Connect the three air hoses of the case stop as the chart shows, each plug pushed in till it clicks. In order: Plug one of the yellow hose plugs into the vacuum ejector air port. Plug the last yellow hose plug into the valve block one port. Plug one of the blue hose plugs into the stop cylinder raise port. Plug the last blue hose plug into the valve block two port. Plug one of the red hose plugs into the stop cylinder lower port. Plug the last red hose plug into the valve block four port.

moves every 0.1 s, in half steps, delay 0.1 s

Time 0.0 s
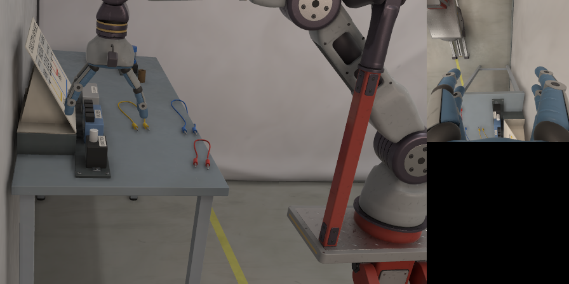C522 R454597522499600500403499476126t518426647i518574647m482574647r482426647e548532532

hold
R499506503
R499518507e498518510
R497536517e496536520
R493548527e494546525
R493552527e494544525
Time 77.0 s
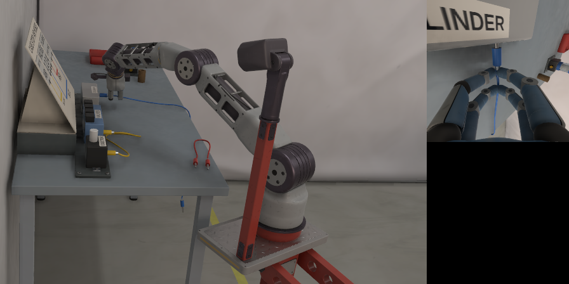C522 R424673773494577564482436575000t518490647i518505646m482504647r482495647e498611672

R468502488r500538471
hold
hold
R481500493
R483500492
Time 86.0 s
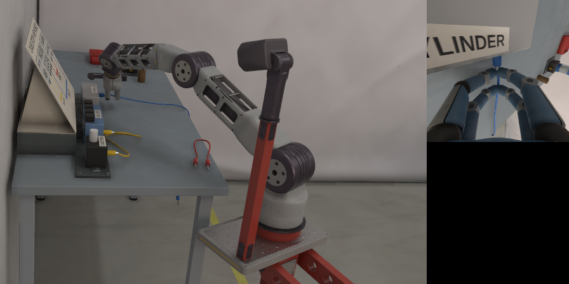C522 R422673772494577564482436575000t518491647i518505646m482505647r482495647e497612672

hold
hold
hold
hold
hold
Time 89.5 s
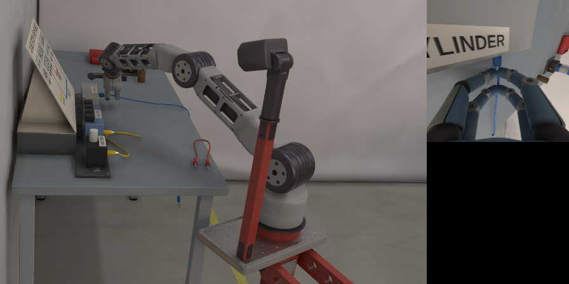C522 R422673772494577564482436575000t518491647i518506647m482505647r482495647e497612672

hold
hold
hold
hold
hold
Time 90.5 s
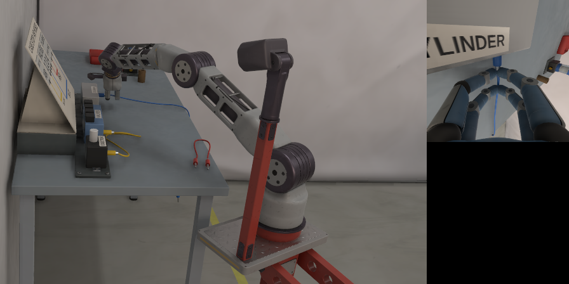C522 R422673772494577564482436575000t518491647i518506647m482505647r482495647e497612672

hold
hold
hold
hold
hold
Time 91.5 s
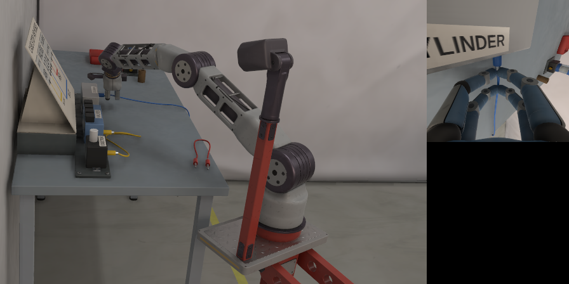C522 R422673772494577564482436575000t518491647i518506647m482505647r482495647e497612672

hold
hold
hold
hold
hold
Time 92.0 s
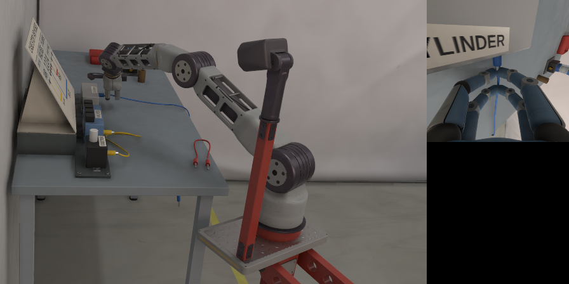C522 R422673772494577564482436575000t518491647i518506647m482505647r482495647e497612672

hold
hold
hold
R490500493
R496500495t501522487i500470479m500470479r500530479
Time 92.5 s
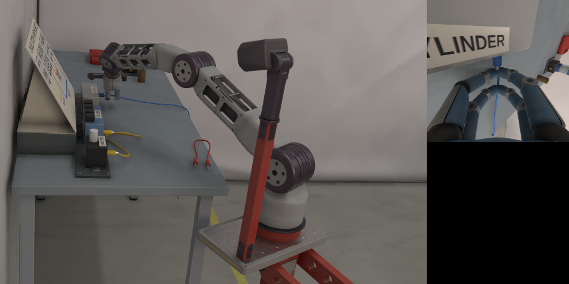C522 R422673772494577564482436575000t518491647i518506647m482505647r482495647e497612672

R496500495t501501497i500495494m500496494r500504494
R493500494t501480500i500521500m500523500r500477500
R495486485t501474501i500528500m500530501r500471500
R504470476t501475501i500532501m500527502r500471502
R528454485t500489500i500517500r500485500
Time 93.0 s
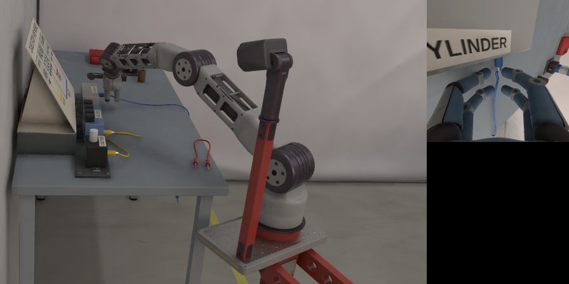C522 R421672770493576564482436574029t518475647i518520646m482520646r482480646e498609670

R551452496496502502500t500498500i500505500r500495500
R582458506489508509500i500498500
R608470514479512516500
R623476518473514519500
R626480519472514521500
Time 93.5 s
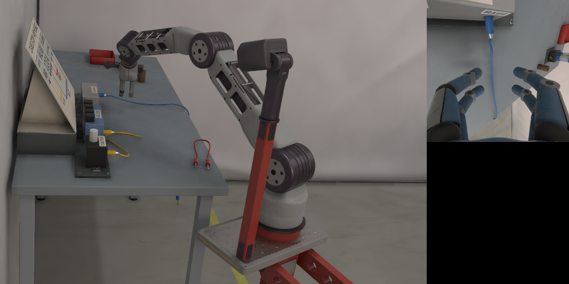C522 R439661770490580559490441580054t519465647i518535647m482534647r482465647e511592668

R626484519473512523500
R626486521474512525500
R626494521475512527500
R627500523475512531500
R626510526475512538500
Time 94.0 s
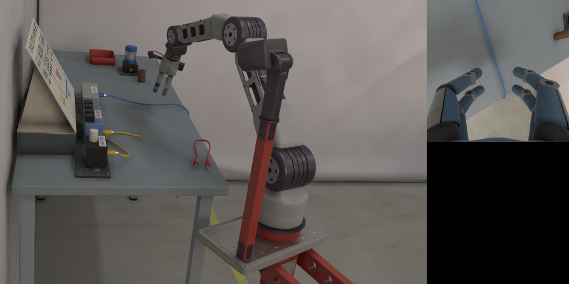C522 R472658775477589540511461592053t519465647i518535647m482534647r482465647e534579671

R625516528480512542500
R623526529481512546500
R619536529485510549500
R607554528490508551500
R593566526497508550500
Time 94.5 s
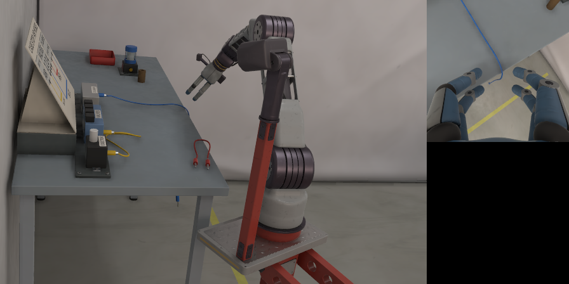C522 R508664783443577528532489594053t519465647i518535647m482534647r482465647e561579681

R569580521501506546500
R542590516506502541500
R515598509506500532500
R499594503507500525500
R487590500507500521500
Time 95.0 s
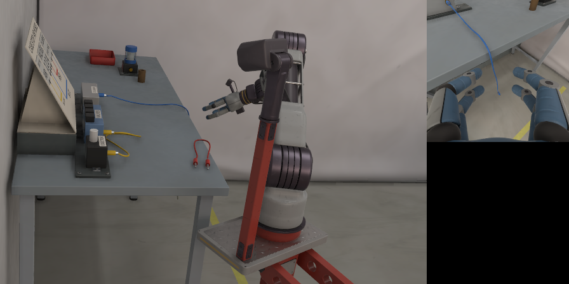C522 R521684787421553531536500593053t519465647i518535647m482534647r482465647e570592694

R484588499508502518500
R480588500508502516500
R480586500506500517500
R481584498506500517500
R483580497508500516500
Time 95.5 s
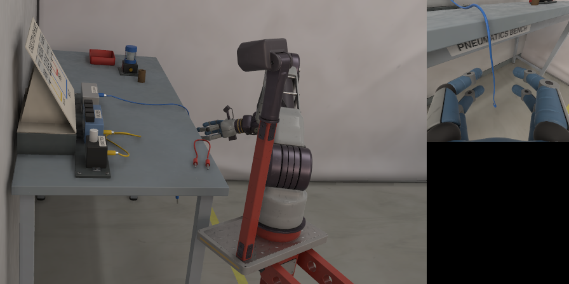C522 R516710787413535534537500593053t519465647i518535647m482534647r482465647e570617708

R487564500506500513500
R491546500504500509500
R496522500
hold
hold
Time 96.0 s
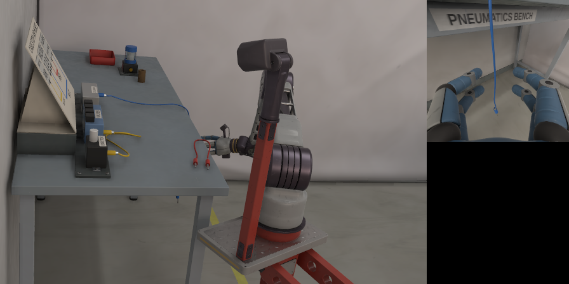C522 R513723787410526535536500593053t519465647i518535647m482534647r482465647e570628712

hold
hold
hold
hold
hold
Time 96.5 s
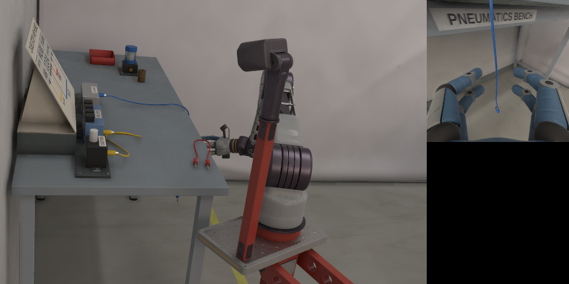C522 R513722787410526535537500593053t519465647i518535647m482534647r482465647e570628712

hold
hold
hold
R485500505t500504500i500497500m500497500r500504500
R469500510t500507500i500493500m500493500r500507500
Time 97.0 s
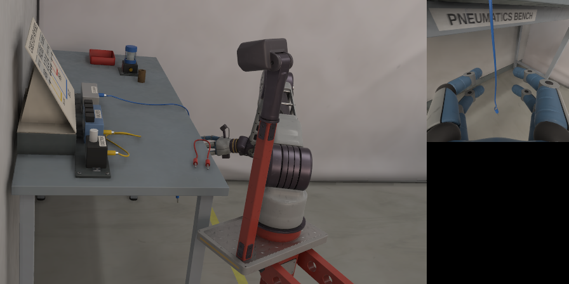C522 R513722787410526535537500593053t519465647i518535647m482534647r482465647e570628712

R458500513t500510500i500490500m500490500r500510500
R458500513t500511500i500488500m500489500r500511500
R455500512t500508498i500490498m500490498r500510498
R457500511t500501500i500499500m500499500r500501500
R463500510t500501500i500499500m500499500r500501500
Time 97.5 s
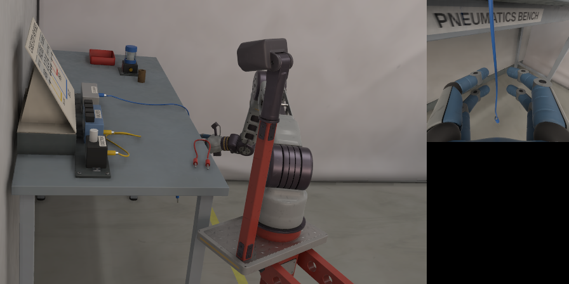C522 R502722790410526535536500593027t519478647i518522646m482522646r482478646e563630712

R469500510t500505499i500493498m500493498r500508498
R483500506t500517494i500476491m500477491r500524491
Rt500500501i500500501m500500501r500500501
Rt500495502
Rt500491503m500513505r500486505
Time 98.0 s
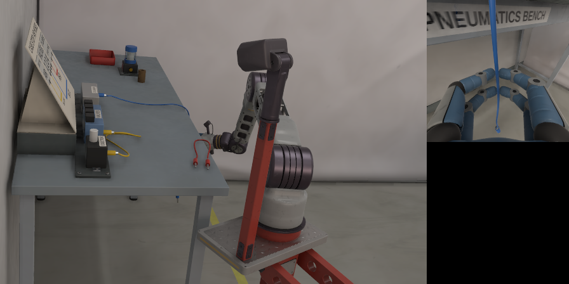C522 R496722792410526535536500593003t519489644i518508642m482509642r482492642e559631713

R500500500498500501500m500505501r500494501
hold
hold
hold
Rt500501500i500499500r500501500
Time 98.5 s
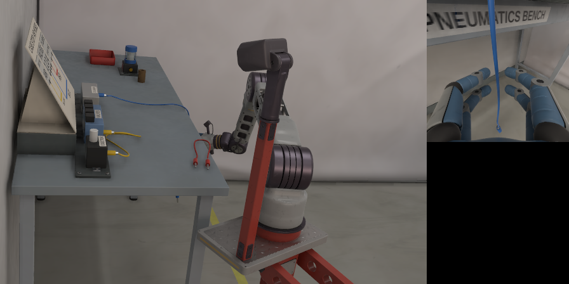C522 R496722792410526535536501593024t519480647i518520647m482520646r482479647e559632713

Rt500504500i500495500m500496500r500504500
Rt500505500r500505500
Rt500505500i500495500m500496500r500505500
Rt500505500i500495500m500496500r500505500
Rt500505500i500495500m500496500r500505500
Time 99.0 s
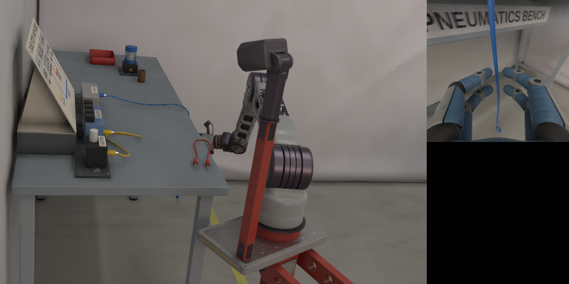C522 R496722792410526535536501593015t519485647i518516647m482517646r482483647e559632713

Rt500505500i500494500m500496500r500505500
Rt500505500i500494500m500496500r500505500
Rt500505500i500494500m500496500r500505500
Rt500505500i500495500m500496500r500505500
Rm500495500r500505500
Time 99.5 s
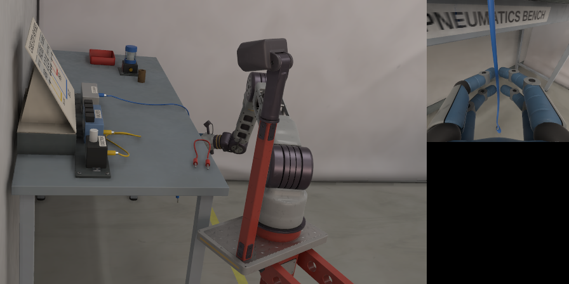C522 R496722792410526535536501593000t519492647i518508647m482511646r482490647e559632713

R512492501i500497499m500495500r500504500
R528482505m500495500
R543476507t500504498i500493497m500497498r500504498
R546478505t500509496i500486494m500490495r500511494
R546476505t500514493i500480490m500484491r500518490
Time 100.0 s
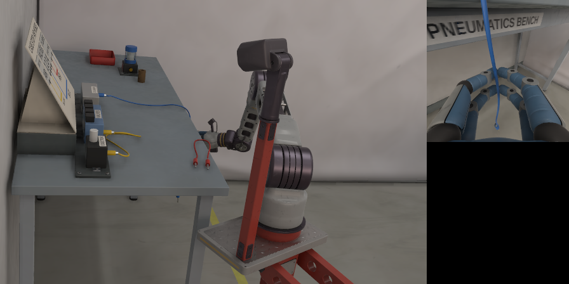C522 R501719793410526535537500593000t519494647i518507647m482507647r482494647e562629712

R547474507t500515493i500477488m500482491r500519490
R547472507t500515492i500478488
R546468505m500482491
R544458504501500497500
R541446503499500494500
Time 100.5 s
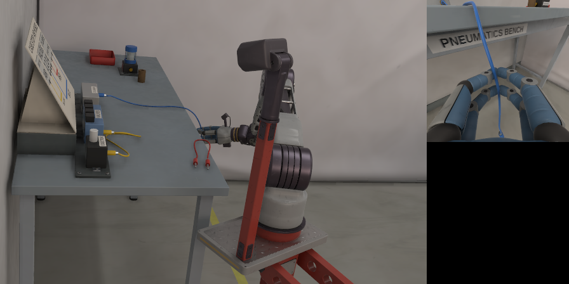C522 R514712794410526535537500593000t519495647i518506647m482506646r482496646e570624711

R533436500497500493500
R528428498497500493500
R522422496497500493500
R520420495496500491500
R517420494496500491500
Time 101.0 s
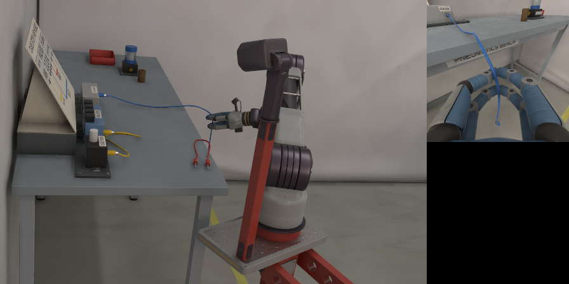C522 R523694794412532535537500593000t519495646i518506647m482506646r482496646e575609704

R515416493497500493500
R508416490497502493500
R505416487496504491500t500514493
R499414483497504493500
R493412481497504493500
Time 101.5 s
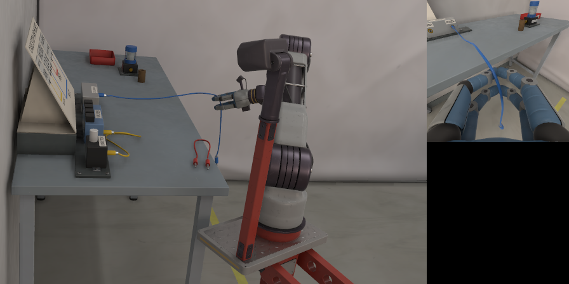C522 R526672792415540535539500592000t519495647i518506647m482506646r482496646e575592693

R489412481497504493500
R489412481497506493500
R486414480497506493500
R485414476497506493500
R482418475497506495500
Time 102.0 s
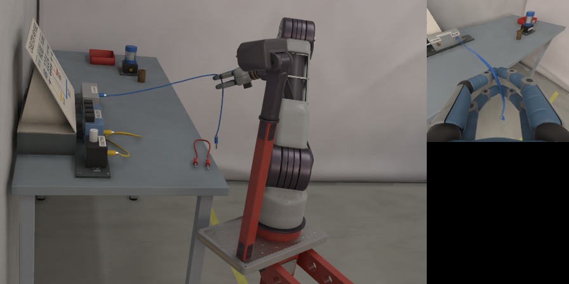C522 R523649786420546538543500590000t519495647i518505647m482506646r482496646e572576679

R477420473497506495500
R474424472497508495500
R471426469497508493500
R467430467497508493500
R464432466497510495500
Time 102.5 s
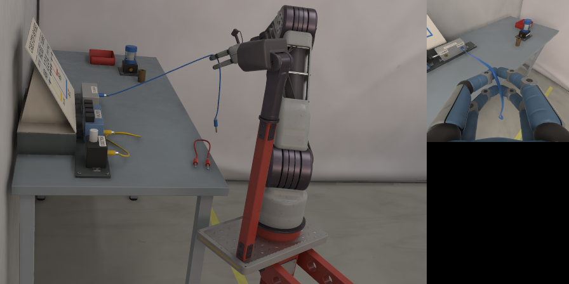C522 R517628779426552542549500587000t518495647i518505647m482506646r482496646e568566663

R464434466496510495500
R462436465496510495500
R462438465497510495500
R461440463497510495500
R460444461496510495500
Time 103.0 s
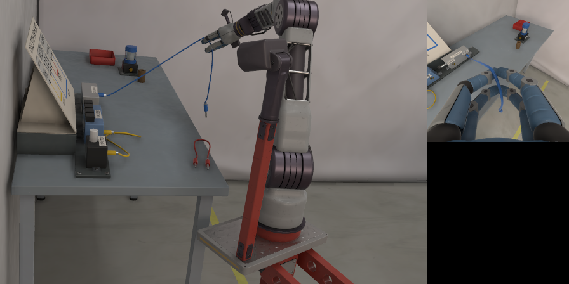C522 R506609769434558547558499582000t518495647i518505647m482506646r482496646e564558646

R458450457495510494500
R457460454495512494500
R456468452495512494500
R458476451492512493500
R460484450492512493500
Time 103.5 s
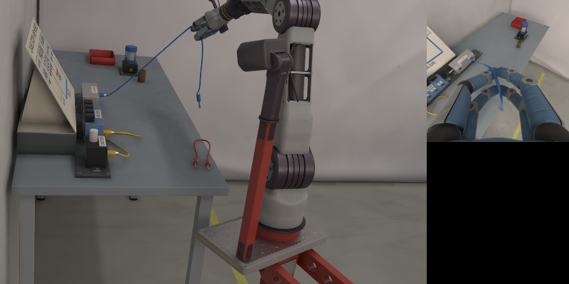C522 R494598757443564551566499575000t518495647i518505647m482506646r482496646e562555635

R459490448492512493500
R459494448492512493500
R460496450492512493500
R460496452492512493500
R460496452490512493500
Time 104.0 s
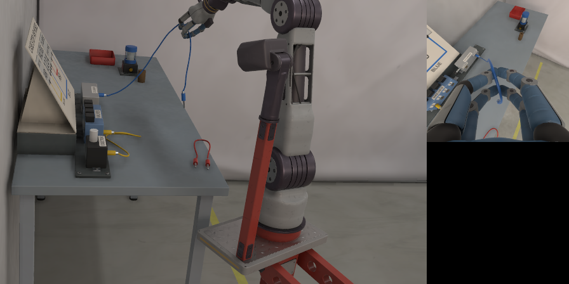C522 R485596744452571552574500568000t518495647i518505647m482506646r482496646e560554629

R460496450490514493500
R460496450490514493500
R458498451490512493500
R459500453490512493500
R459504455490512493500
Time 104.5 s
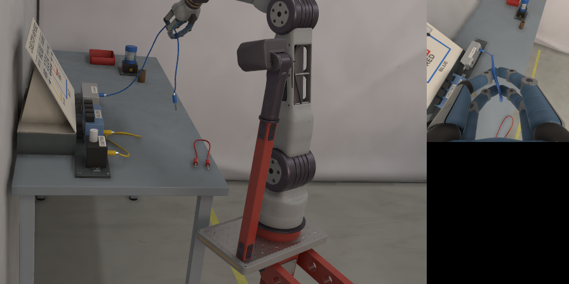C522 R474596731463578551581500558000t519495647i518505647m482506646r482496646e557554627

R464514464490512493500
R468528473491510495500
R474538486494508496500
R480542496494506496500
R487540501494506496500
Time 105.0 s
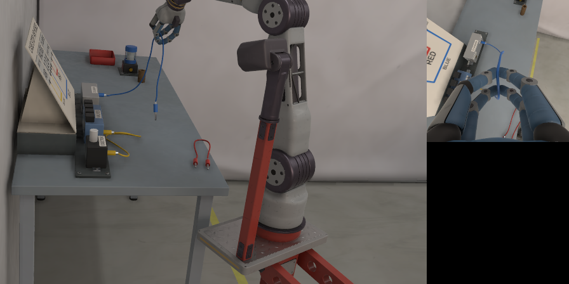C522 R465601722473583548587500550000t519495647i518505647m482506646r482496646e552555628

R493536503
R495524503497502499500
hold
hold
R500500500
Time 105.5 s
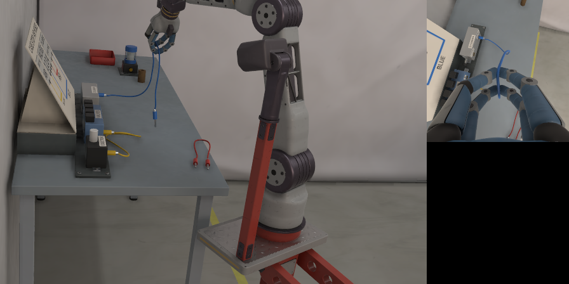C522 R463609723476585546588500547000t519495647i518505647m482506646r482496646e548556631

hold
hold
hold
hold
hold
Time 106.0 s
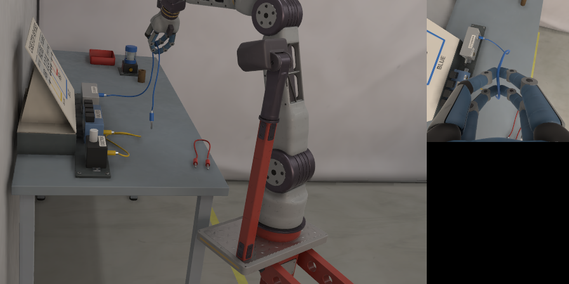C522 R463609723476585546588500547000t519495647i518505647m482506646r482496646e548556631

hold
hold
hold
hold
hold
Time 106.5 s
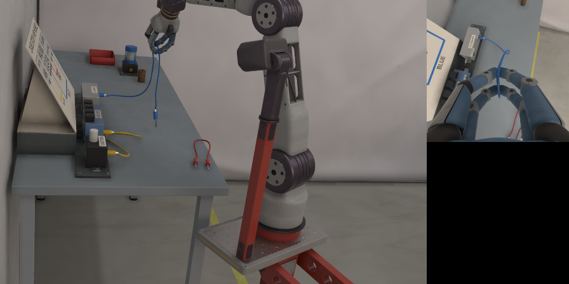C522 R463609723476585546588500547000t519495647i518505647m482506646r482496646e548556631

hold
hold
hold
hold
hold
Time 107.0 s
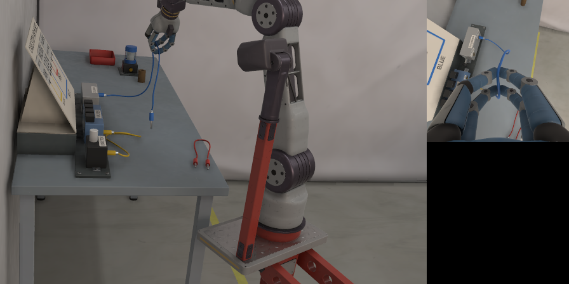C522 R463609723476585546588500547000t519495647i518505647m482506646r482496646e548556631

hold
hold
hold
hold
hold
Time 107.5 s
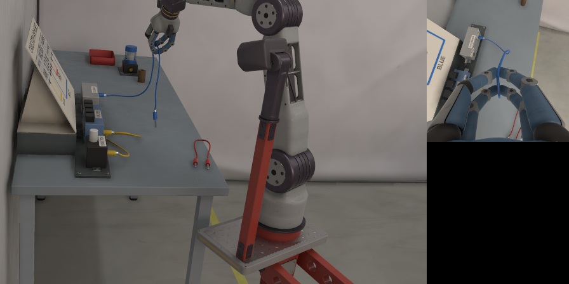C522 R463609723476585546588500547000t519495647i518505647m482506646r482496646e548556631

hold
hold
hold
hold
hold
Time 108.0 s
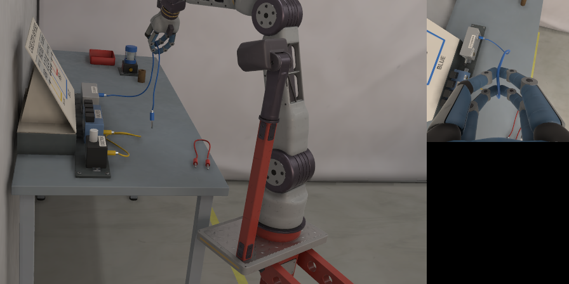C522 R463609723476585546588500547000t519495647i518505647m482506646r482496646e548556631

hold
hold
hold
hold
hold
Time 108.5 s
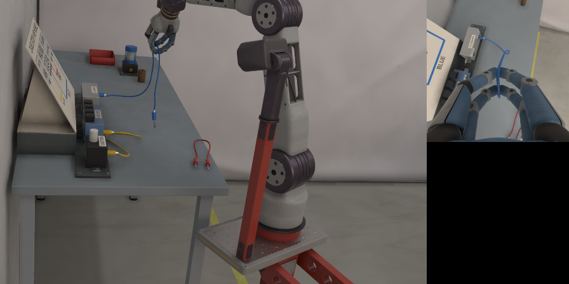C522 R463609723476585546588500547000t519495647i518505647m482506646r482496646e548556631

hold
hold
hold
hold
hold
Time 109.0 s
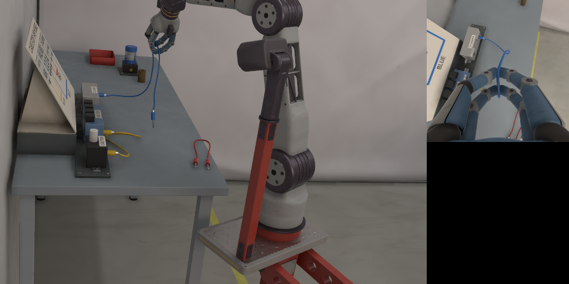C522 R463609723476585546588500547000t519495647i518505647m482506646r482496646e548556631

hold
hold
hold
hold
hold
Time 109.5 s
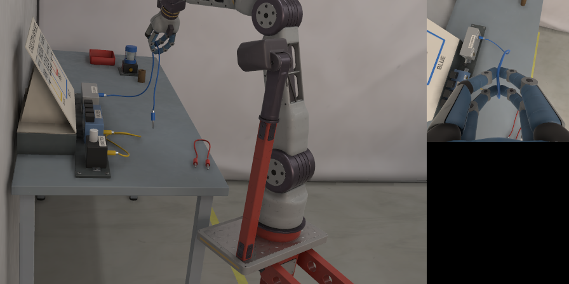C522 R463609723476585546588500547000t519495647i518505647m482506646r482496646e548556631

hold
hold
hold
hold
hold
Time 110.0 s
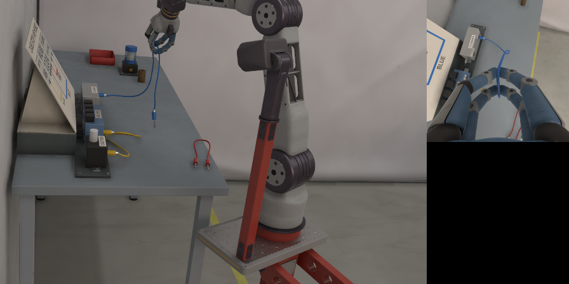C522 R463609723476585546588500547000t519495647i518505647m482506646r482496646e548556631

hold
hold
hold
hold
hold
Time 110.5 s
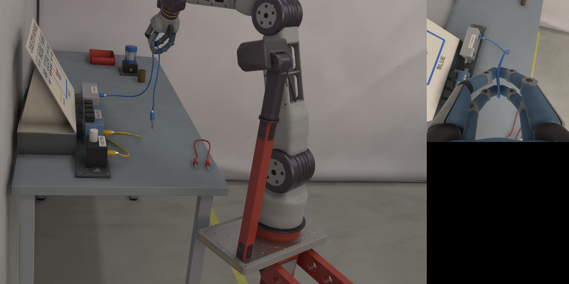C522 R463609723476585546588500547000t519495647i518505647m482506646r482496646e548556631

R501502502
R500518504500502500500
R500538509497504499500
R500550513497506497500
R501552517495506498500
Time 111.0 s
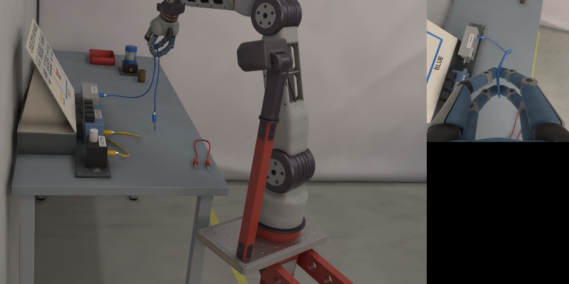C522 R463613724476586546589500546000t519495647i518505647m482506646r482496646e547556631

R499554522494506496500
R498554529494506496500
R497554537492506497500
R498552545489508496500
R497554550489510494500
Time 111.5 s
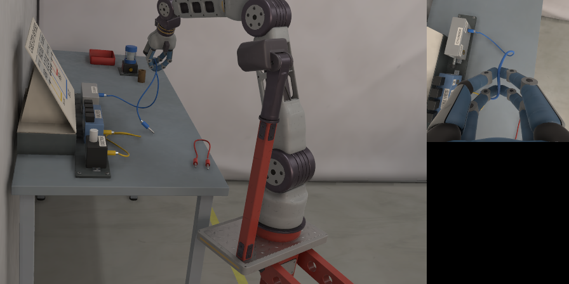C522 R463627731482589542591500540000t519495647i518505647m482506646r482496646e541560639

R497552552489508496500
R497552552489508496500
R497552552489510496500
R497554550489510496500
R497552550489508496500
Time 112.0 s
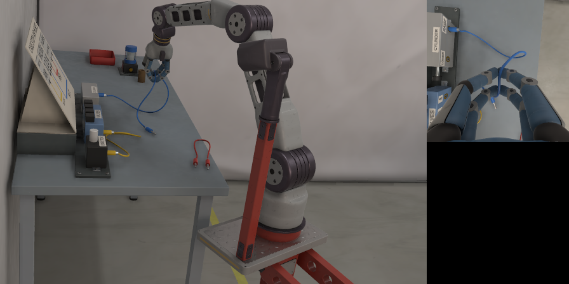C522 R462642744489594533595500532000t519495647i518505647m482506646r482496646e531569654

R496552548489508496500
R497552546490508498500
R500552544490508498500
R499550542490508498500
R497552541490508498500
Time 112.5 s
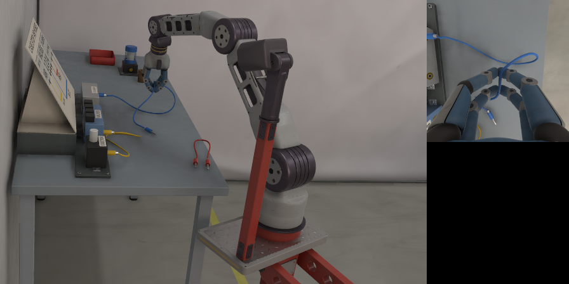C522 R462656757494597524597500525000t519495647i518505647m482506646r482496646e524583669

R499550540490508498500
R500552538490508498500
R499550536490510498500
R499550536490510498500
R501548535491508500500
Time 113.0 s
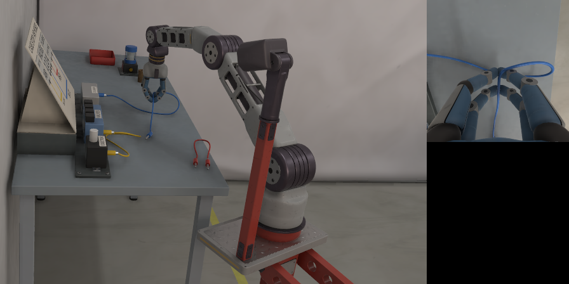C522 R461670767498599515599500517000t519495647i518505647m482506646r482496646e518600682

R501544530493506499500
R500536524493506499500
R500520513
hold
R498498501
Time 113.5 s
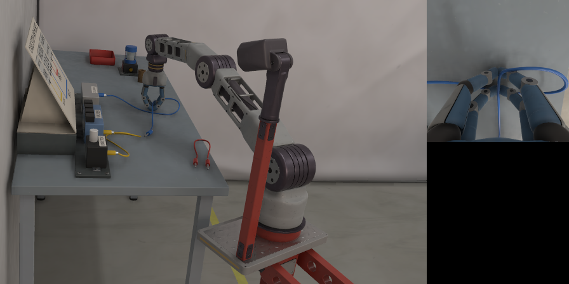C522 R462680774499600508599500511000t519495647i518505647m482506646r482496646e515617691

hold
hold
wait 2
Rm500482491
Rt500507495i500487492m500490494r500510494
Rt500493499i500504498m500505499r500494499
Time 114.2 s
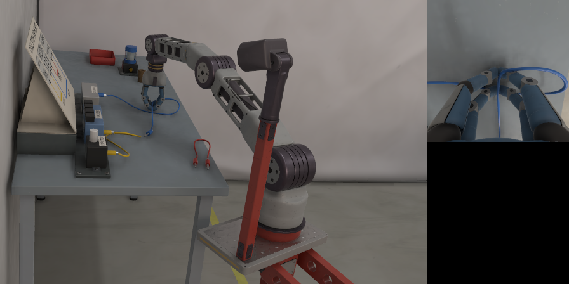C522 R461680774499600508599500511000t519495647i518505647m482506646r482496646e515617691

Rt500484500i500516500m500515501r500483501
Rt500484501i500517501m500516502r500482502
Ri500514501r500487501
Rm500506500r500494500
Rm500502500
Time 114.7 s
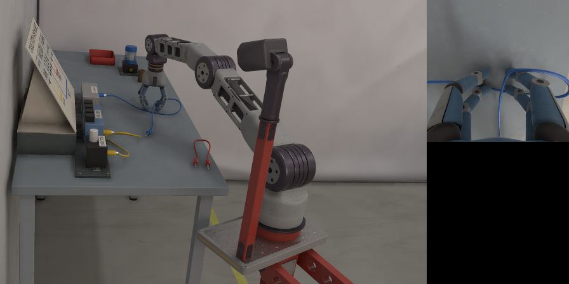C522 R461680774499600508599500511027t519478647i518521647m482522647r482479647e515617691

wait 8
R500498500
R502486495
R502472490
R502460479
R503456468
